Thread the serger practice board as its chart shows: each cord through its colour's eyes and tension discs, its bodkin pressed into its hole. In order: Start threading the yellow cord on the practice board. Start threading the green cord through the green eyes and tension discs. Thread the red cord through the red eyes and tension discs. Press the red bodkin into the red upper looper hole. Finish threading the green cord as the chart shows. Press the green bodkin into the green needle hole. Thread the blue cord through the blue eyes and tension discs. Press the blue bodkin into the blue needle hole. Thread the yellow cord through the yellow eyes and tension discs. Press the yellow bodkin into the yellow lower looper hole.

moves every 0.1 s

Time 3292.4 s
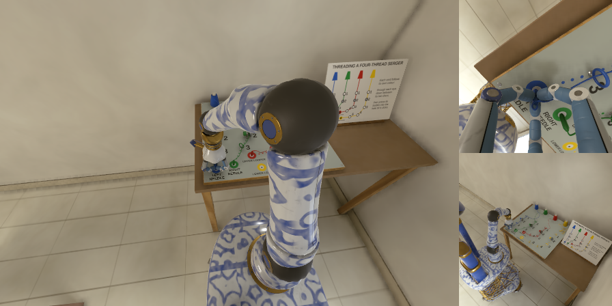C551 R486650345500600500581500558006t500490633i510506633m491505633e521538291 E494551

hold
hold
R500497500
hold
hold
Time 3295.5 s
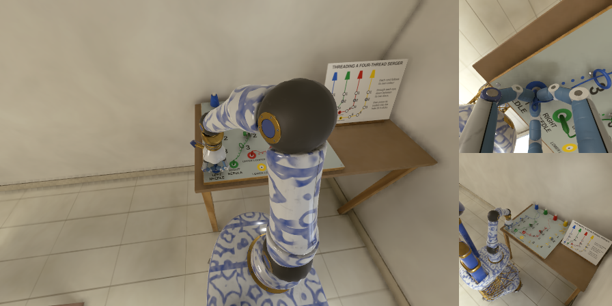C551 R486651345499600501581500559006t500489632i510505632m491504632e521538292 E494551

hold
hold
hold
R500503500
R500500500
R500499500
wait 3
R501499500
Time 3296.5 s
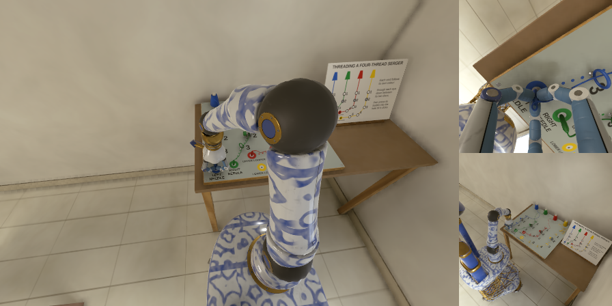C551 R486650345500600500581500559006t500489632i510505633m491504633e521538291 E494551

hold
R500498500
hold
R500498500
R500497500
hold
R500497500
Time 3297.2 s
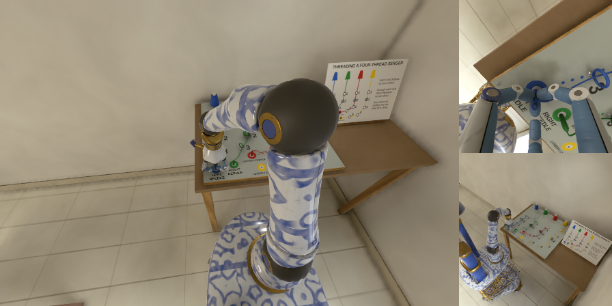C551 R486650345500600500581500559006t500489633i510505633m491505633e521538291 E494551

R500496500
hold
R501497500
R501497500
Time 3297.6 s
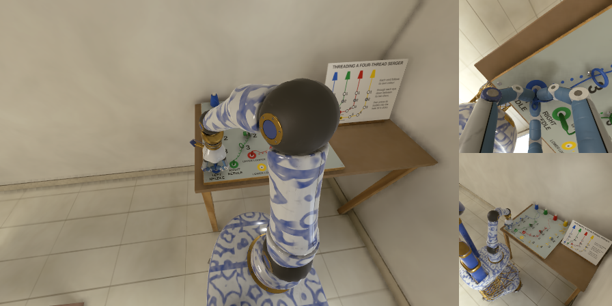C551 R486650345500600500581500559006t500490633i510505633m491505633e521538290 E494551

hold
hold
R500494500
R500492500499501499500
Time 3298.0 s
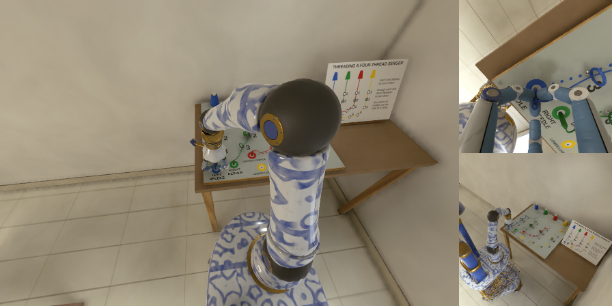C551 R486648345500600500581500559006t500490633i510505633m491505633e521538290 E494551

R500493500
hold
hold
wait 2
R500502499
